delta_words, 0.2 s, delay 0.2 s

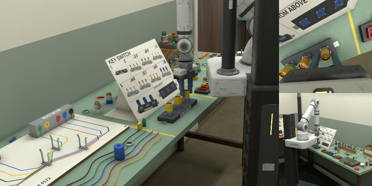R 180 619 1627, 1 100 0, 79 -1 61, 39. Base. Camera 683, -2 35 94, 100 6 0

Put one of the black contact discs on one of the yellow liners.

R up 7 tipaway 0 open 3 B500500500
